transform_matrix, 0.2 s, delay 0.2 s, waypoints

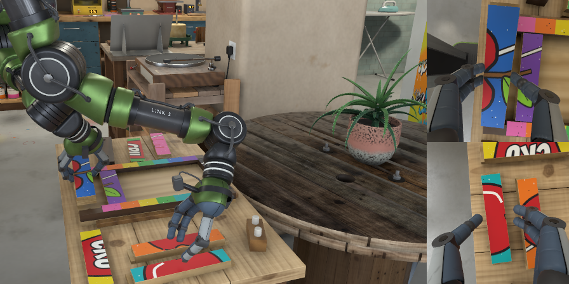R 398 -391 844, -48 4 -88, 0 100 4, 52, tips 0 -35 145, 12 34 146, -12 34 146. L 245 -25 856, -3 44 -90, 100 -1 -4, 38, tips 0 27 144, 12 -28 146, -12 -28 146. Base. Camera 172 -1131 1356, 34 87 -36, 94 -35 3
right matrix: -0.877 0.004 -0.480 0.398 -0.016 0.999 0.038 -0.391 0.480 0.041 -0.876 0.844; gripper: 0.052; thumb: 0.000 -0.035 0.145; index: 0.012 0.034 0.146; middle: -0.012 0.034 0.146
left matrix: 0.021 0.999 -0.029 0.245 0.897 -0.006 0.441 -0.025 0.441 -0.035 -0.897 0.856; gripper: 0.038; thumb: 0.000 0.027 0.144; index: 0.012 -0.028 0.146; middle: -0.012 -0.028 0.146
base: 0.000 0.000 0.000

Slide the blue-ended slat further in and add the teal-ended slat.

right matrix: -0.881 0.001 -0.472 0.399 -0.016 0.999 0.032 -0.394 0.472 0.036 -0.881 0.844; thumb: 0.000 -0.034 0.145
left matrix: 0.035 0.999 -0.022 0.245 0.898 -0.022 0.439 -0.024 0.438 -0.035 -0.898 0.856; gripper: 0.023; thumb: 0.000 -0.005 0.131; index: 0.012 0.001 0.136; middle: -0.012 0.000 0.136
